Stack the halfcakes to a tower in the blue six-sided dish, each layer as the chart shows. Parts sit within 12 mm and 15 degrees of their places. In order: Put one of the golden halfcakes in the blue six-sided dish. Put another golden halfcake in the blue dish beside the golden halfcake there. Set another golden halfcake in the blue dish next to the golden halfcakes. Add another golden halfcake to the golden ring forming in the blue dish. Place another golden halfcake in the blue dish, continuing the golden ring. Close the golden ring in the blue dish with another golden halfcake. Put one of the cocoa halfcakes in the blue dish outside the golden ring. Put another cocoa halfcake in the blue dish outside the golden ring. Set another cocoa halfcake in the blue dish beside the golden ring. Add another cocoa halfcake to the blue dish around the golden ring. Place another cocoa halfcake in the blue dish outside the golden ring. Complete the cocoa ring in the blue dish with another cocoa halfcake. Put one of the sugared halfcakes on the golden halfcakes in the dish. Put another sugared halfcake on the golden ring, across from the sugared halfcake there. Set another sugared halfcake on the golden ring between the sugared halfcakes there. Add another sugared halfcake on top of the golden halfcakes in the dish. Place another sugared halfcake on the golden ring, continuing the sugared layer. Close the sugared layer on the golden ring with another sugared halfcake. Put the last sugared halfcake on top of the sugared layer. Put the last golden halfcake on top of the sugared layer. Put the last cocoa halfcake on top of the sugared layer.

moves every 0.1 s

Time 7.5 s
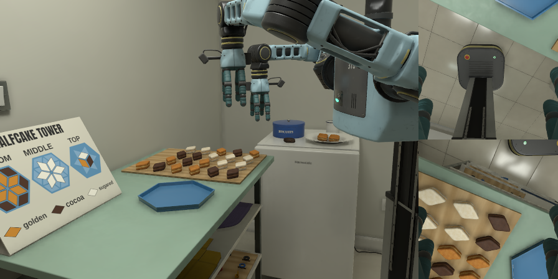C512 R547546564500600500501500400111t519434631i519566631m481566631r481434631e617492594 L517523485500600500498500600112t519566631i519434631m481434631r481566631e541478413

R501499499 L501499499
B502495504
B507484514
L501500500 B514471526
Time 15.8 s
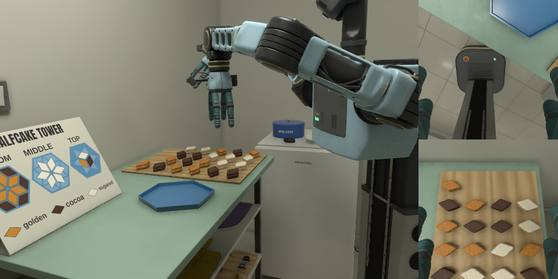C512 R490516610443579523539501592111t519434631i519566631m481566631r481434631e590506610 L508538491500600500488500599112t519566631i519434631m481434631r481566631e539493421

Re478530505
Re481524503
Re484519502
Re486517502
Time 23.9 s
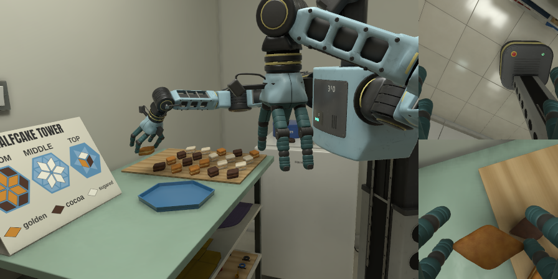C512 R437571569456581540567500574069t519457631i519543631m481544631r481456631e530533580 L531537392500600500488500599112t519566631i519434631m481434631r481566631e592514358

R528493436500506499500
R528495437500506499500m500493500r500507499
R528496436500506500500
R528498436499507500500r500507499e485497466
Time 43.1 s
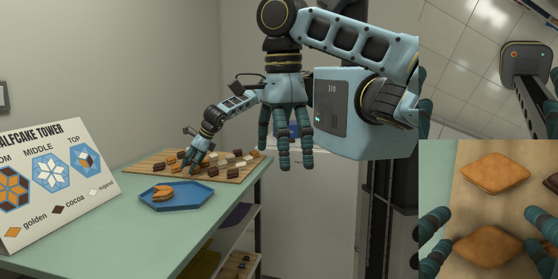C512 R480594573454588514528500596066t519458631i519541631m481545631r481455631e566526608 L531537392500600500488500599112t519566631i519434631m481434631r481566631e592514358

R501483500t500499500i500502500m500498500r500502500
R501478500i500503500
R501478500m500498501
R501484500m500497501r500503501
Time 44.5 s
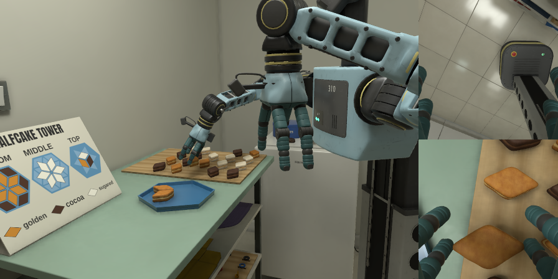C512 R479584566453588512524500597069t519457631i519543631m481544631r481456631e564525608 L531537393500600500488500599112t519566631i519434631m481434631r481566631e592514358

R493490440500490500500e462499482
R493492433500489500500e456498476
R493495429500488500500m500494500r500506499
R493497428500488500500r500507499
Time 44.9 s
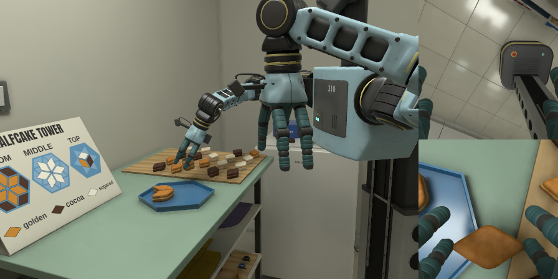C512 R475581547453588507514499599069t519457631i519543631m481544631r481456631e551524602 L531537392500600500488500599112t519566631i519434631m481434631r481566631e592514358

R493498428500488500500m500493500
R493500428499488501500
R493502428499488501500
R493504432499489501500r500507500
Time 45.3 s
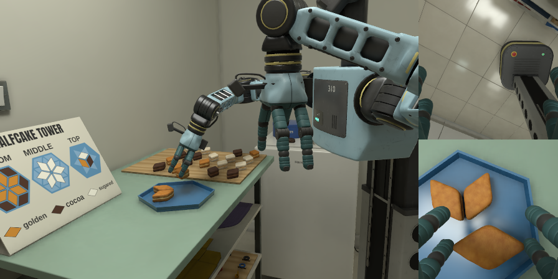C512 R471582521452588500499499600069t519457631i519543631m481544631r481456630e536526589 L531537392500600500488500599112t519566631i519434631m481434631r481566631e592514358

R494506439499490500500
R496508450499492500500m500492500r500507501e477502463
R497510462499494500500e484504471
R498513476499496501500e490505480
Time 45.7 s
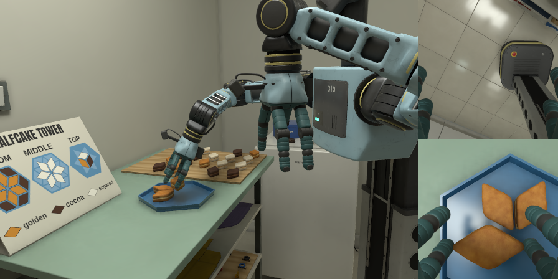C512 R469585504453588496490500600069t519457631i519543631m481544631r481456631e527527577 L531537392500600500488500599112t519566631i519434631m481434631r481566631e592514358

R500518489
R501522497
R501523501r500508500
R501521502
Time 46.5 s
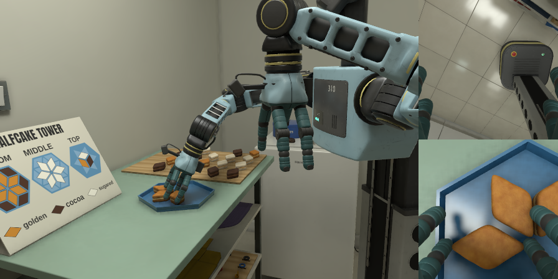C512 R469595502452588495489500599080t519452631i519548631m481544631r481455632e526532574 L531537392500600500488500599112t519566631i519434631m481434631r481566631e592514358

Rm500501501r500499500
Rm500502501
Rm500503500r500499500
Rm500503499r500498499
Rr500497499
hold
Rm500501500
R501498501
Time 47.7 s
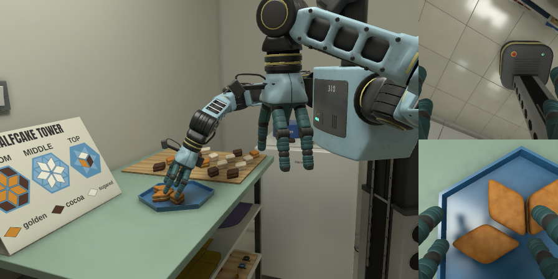C512 R468590504452587495489500599081t519451631i519548631m481549631r481451631e527530575 L531538392500600500488500599112t519566631i519434631m481434631r481566631e592514358

R492481547500505500500
R490485559500506500500
R488490567500507500500
R488493569500507500500
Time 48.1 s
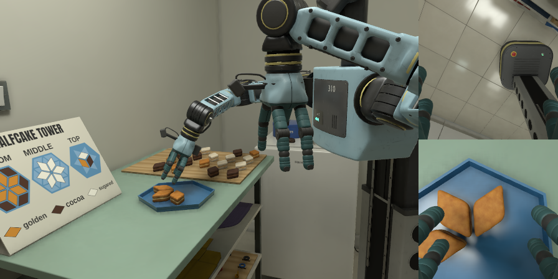C512 R465585523452587498496500600081t519451631i519549631m481549631r481451631e533527586 L531537392500600500488500599112t519566631i519434631m481434631r481566631e592514358

R489495570501507500500
R489496570501507500500
R488497570501507500500e527493526
R488498570500507500500
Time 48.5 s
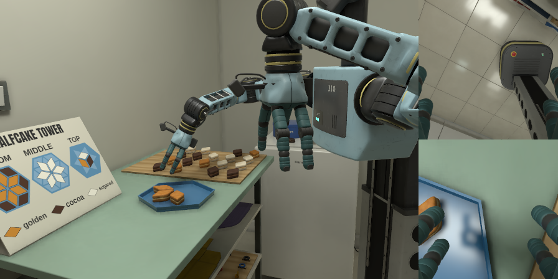C512 R462584546452588502503500600081t519451631i519549631m481549631r481451631e543526596 L531537392500600500488500599112t519566631i519434631m481434631r481566631e592514358

R488499570500507500500
R488500570500507500500
R488500570500507500500
R489501570500507500500
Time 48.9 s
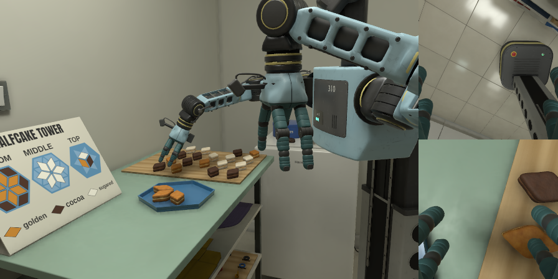C512 R459584569452588505511500599081t519451631i519549631m481549631r481451631e551525602 L531537393500600500488500599112t519566631i519434631m481434631r481566631e592514358

R489501570501507501500
R489502570501507501500
R488504570501506501500
R489505568500506500500
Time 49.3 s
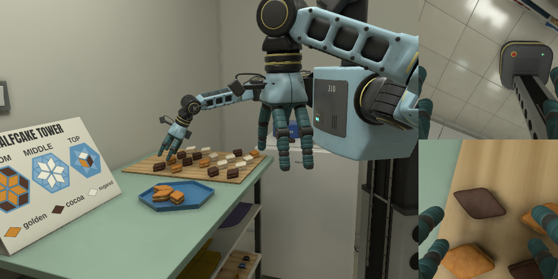C512 R455585592453588509518500598081t519451631i519549631m481549631r481451631e555525604 L531537393500600500488500599112t519566631i519434631m481434631r481566631e592514358

R490506562500505500500
R492507552500504500500
R494506538501503501500
R496506526
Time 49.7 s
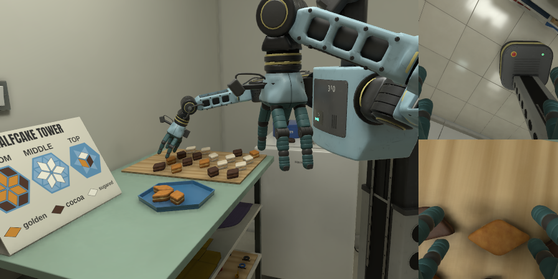C512 R453588609453588510522500597081t519451631i519549631m481549631r481451631e555526604 L531537393500600500488500599112t519566631i519434631m481434631r481566631e592514358

R498503514
R500501506
hold
hold
hold
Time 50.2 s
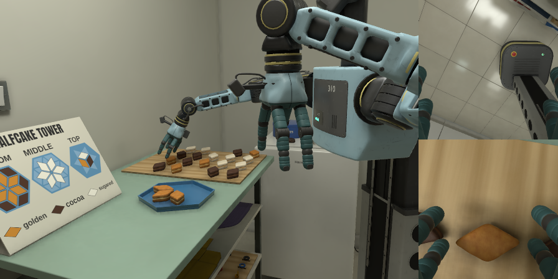C512 R453589612453587511523500597081t519451631i519549631m481549631r481451631e554527603 L531537393500600500488500599112t519566631i519434631m481434631r481566631e592514358

R501499500
R501503500
R501510500
R501515499
R501516499
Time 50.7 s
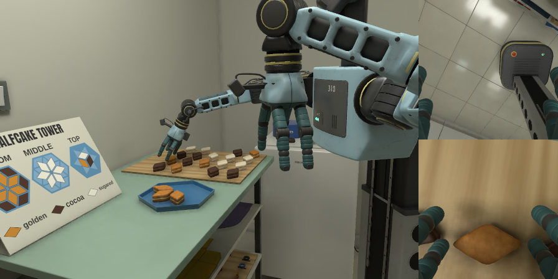C512 R453592612453587511523500597081t519451631i519549631m481549631r481451631e554527603 L531537393500600500488500599112t519566631i519434631m481434631r481566631e592514358

R501512499t500505500i500495500m500495500r500506500
R501507500
R501503500t500505500m500495500
Ri500496500m500495500r500505500
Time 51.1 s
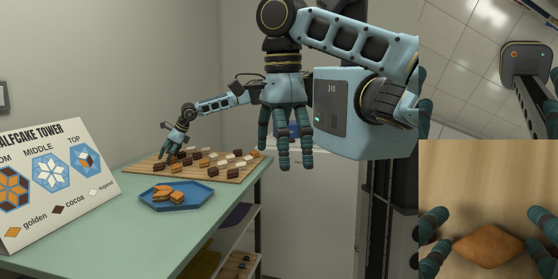C512 R453594611453587511523500597072t519456631i519544631m481546631r481455631e553528603 L531537393500600500488500599112t519566631i519434631m481434631r481566631e592514358

R501495500t500503500i500494500m500493500r500507500
R501487500t500505500i500493500m500491500r500509500
R501480500t500499500i500501500m500498500r500502500
R501477500t500498500m500498500
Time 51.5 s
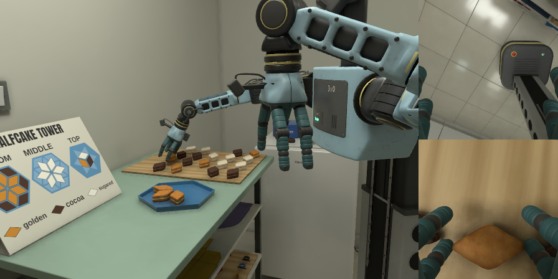C512 R453591612453587511523500597066t519458631i519540631m481545631r481456631e554528603 L531537393500600500488500599112t519566631i519434631m481434631r481566631e592514358

R501480499e500492501
Rm500497501r500503501
hold
Rm500496500
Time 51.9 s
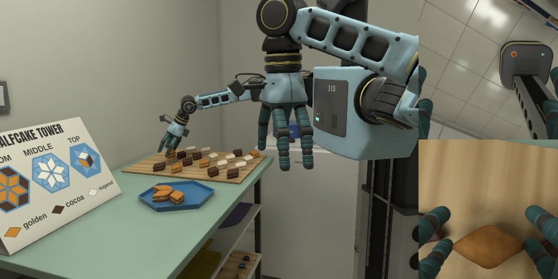C512 R452587611453587511523500597069t519457631i519543631m481545631r481455631e554526603 L531537393500600500488500599112t519566631i519434631m481434631r481566631e592514358

Rr500504500
Rm500495500
hold
Rr500505500
Rm500495500
R502499499
Rr500506500
Rm500494500
hold
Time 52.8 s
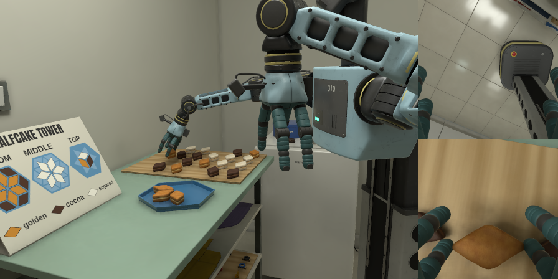C512 R453587611453587511523500597069t519457631i519543631m481544631r481456631e554526604 L531537393500600500488500599112t519566631i519434631m481434631r481566631e592514358

Rr500506500
hold
R501498498m500494500r500507500
R503494493500497500500
R505491486500494500500m500493500
R509489474500490500500
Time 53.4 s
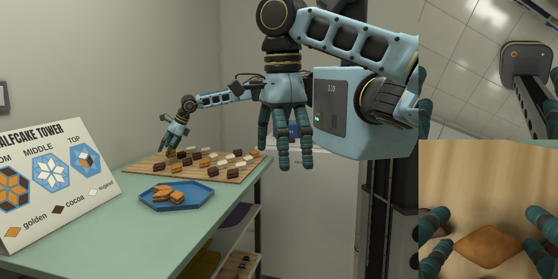C512 R453585609452587510519500598069t519457631i519543631m481544631r481456631e555525604 L531537393500600500488500599112t519566631i519434631m481434631r481566631e592514358

R512489463500486500500r500507500
R515490452500481500500
R517491445499478500500
R518493440499476500500r500508500
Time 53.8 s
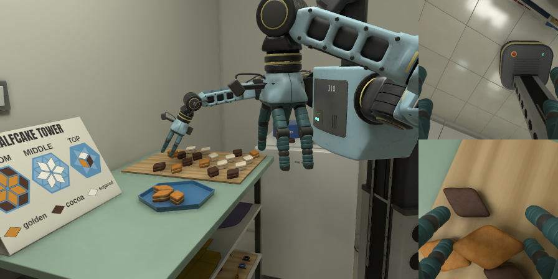C512 R457582593451587500499499600069t519457631i519543631m481544631r481456631e559525606 L531537393500600500488500599112t519566631i519434631m481434631r481566631e592514358

R519495439499476500500m500492500
R520496438500475500500
R520497438500475499500
R520498437499475499500
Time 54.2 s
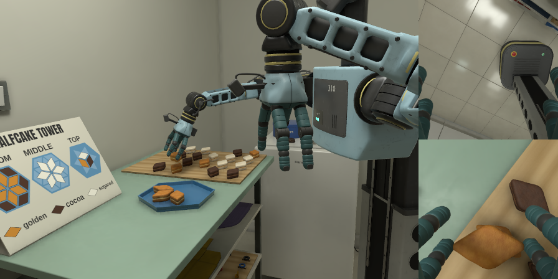C512 R462581573453587487472499596069t519457631i519543631m481544631r481456631e560525606 L531537393500600500488500599112t519566631i519434631m481434631r481566631e592514358

R520498437499475499500
R520499437499475500500r500508500
R521499438499475500500m500491500e485499493
R521500438499475500500r500509500
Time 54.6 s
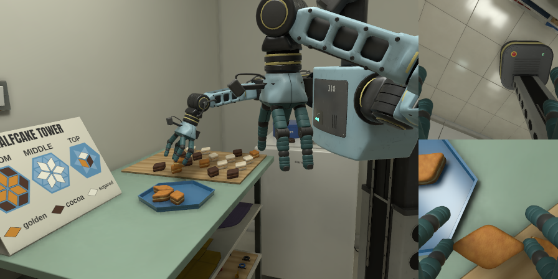C512 R468581552459587474447500585069t519457631i519543631m481544631r481456631e557525605 L531537393500600500488500599112t519566631i519434631m481434631r481566631e592514358

R521500438500475500500
R521501438500475500500
R521502439500475500500
R521503439499476499500
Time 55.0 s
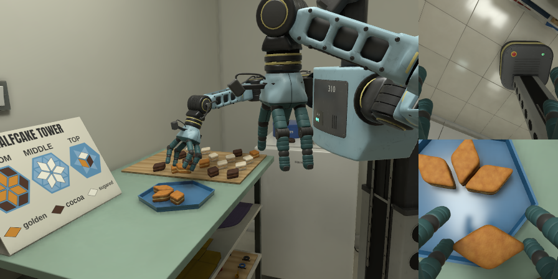C512 R474582531467588464425499567069t519457631i519543631m481544631r481456631e550525601 L531537392500600500488500599112t519566631i519434631m481434631r481566631e592514358

R521504440499476499500
R519505444499478500500
R517506450499480500500e476501479
R514507460499485500500e481502482
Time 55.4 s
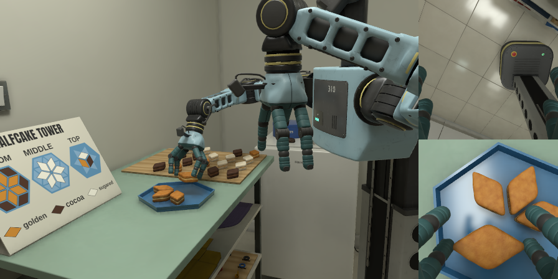C512 R479583514476588458413500548069t519457631i519543631m481544631r481456631e542527595 L531537392500600500488500599112t519566631i519434631m481434631r481566631e592514358

R510509471500489500500
R507514484m500491500
R504519494r500510500
R502522499m500490500
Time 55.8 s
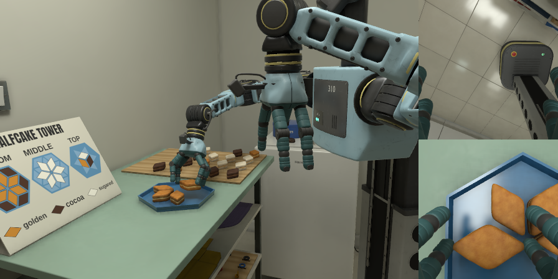C512 R481588507481588456408500540069t519457631i519543631m481544631r481457631e538528591 L531537392500600500488500599112t519566631i519434631m481434631r481566631e592514358

R501523501
R501519501
R501514501t500494500i500506500m500496500r500503500
Rm500498500r500502500
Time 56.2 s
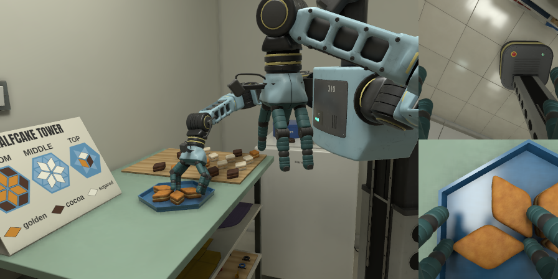C512 R481595507481588456408500540075t519454631i519545631m481544631r481456631e538531590 L531537392500600500488500599112t519566631i519434631m481434631r481566631e592514358

Rm500499500r500501500
Rr500501501
Rm500500501r500500501
Ri500501500m500501501r500500501
Rr500499500
Rm500501500
Rm500503500r500498500
Rm500503499r500498499
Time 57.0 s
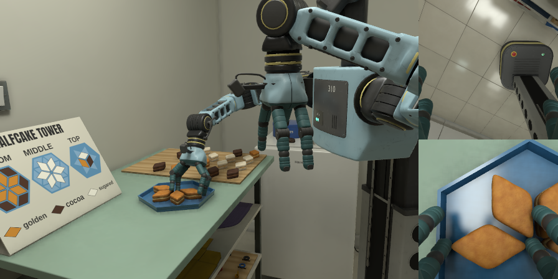C512 R481595507481588456408500540081t519451631i519549631m481547632r481453632e538531590 L531537392500600500488500599112t519566631i519434631m481434631r481566631e592514358

Rr500497499
hold
Rr500499500
hold
hold
R501500501
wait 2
R501491501
R501482502500501500500
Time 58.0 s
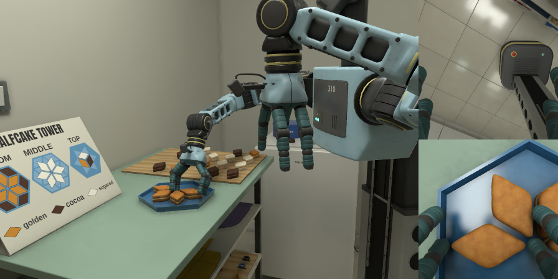C512 R481594507481588456408500540081t519451631i519549631m481549631r481451631e538531591 L531537392500600500488500599112t519566631i519434631m481434631r481566631e592514358

R501476509500505500500
R502477518500511500500
R502482530500517500500
R502486537500521500500
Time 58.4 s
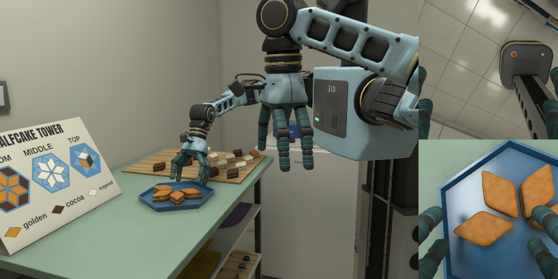C512 R481587513475588459414500551081t519451631i519549631m481549631r481451631e541528594 L531537392500600500488500599112t519566631i519434631m481434631r481566631e592514358

R502490542500524500500
R503493543500525500500
R503495543500525500500
R503497543500525500500
